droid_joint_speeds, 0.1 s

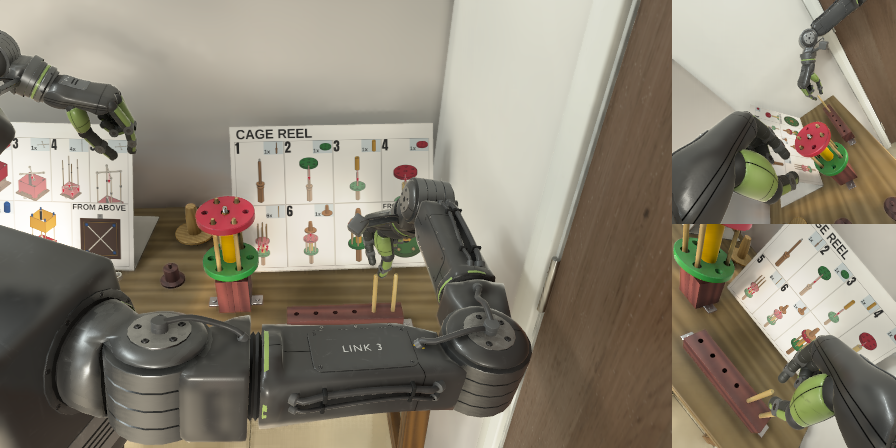R joints 77 62 -78 92 96 -55 -20, 531 -279 155, -1 0 -100, 70 71 -1, 9, tips 15 30 124, 16 65 126, 6 44 74, -10 40 66, -22 39 59. L joints 73 59 -45 118 102 -68 -5, 424 138 348, 13 -26 -96, -44 85 -29, 8, tips 15 -31 124, 16 -64 125, 6 -43 74, -10 -40 66, -22 -39 59. Torso joints 370. Base. Camera -232 -503 836, 74 30 -60, 38 -93 1

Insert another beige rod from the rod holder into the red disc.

[-0.07, -0.01, -0.01, -0.02, -0.02, 0.06, -0.03, 0.91, 0.000, 0.000, 0.000, 0.000, 0.000, 0.000, 0.000, 0.000, 0.000, 0.000, 0.000, 0.000, 0.000, 0.000, 0.000, 0.00, 0.00, 0.00, 0.00, 0.00, 0.00, 0.00, 0.92, 0.000, 0.000, 0.000, 0.000, 0.000, 0.000, 0.000, 0.000, 0.000, 0.000, 0.000, 0.000, 0.000, 0.000, 0.000, 0.000, 0.000, 0.000, 0.00]
